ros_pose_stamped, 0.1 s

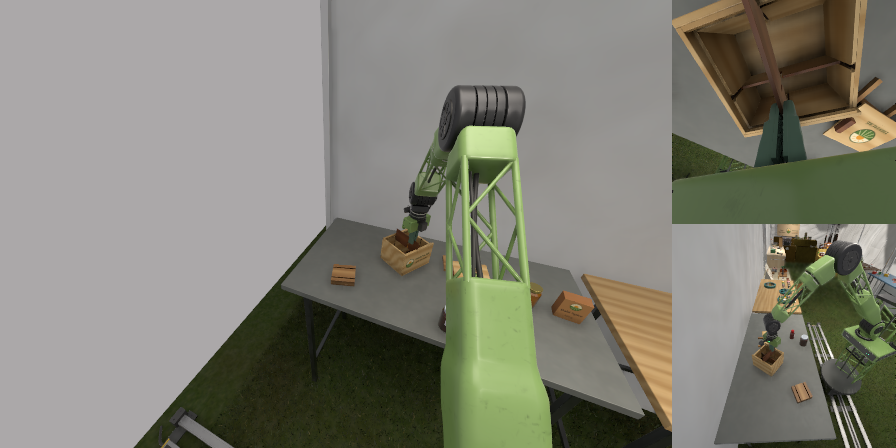R 896 -85 123, 0 0 -100, 56 -83 0, 3. Base. Camera 29 200 775, 84 5 -54, 5 -100 0
pose: {position: {x: 0.8960, y: -0.0848, z: 0.1231}, orientation: {x: -0.957, y: -0.291, z: 0.001, w: 0.002}}
gripper: {position: 0.0025}
base: {forward: 0.0000, left: 0.0000, turn_left: 0.000}

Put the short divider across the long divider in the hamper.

pose: {position: {x: 0.8970, y: -0.0847, z: 0.1151}, orientation: {x: -0.957, y: -0.291, z: 0.000, w: 0.003}}
gripper: {position: 0.0000}
base: {forward: 0.0000, left: -0.0002, turn_left: 0.000}
